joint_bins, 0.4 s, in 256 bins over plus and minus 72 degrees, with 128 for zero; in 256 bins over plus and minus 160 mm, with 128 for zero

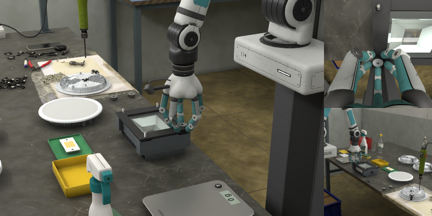R joints -1 20 138 0 21 149, 404 7 89, 0 0 -100, -85 -53 0, 34, tips 0 -25 146, 24 -8 147, 14 20 147, -15 20 147, -24 -8 146. Torso joints 677. Camera 1080 1187 716, -42 -82 -39, -89 46 0

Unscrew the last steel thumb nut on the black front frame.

128 128 128 128 128 147 54 128 128 128 128 128 128 128 128 128 128 128 128 128 128 128 128
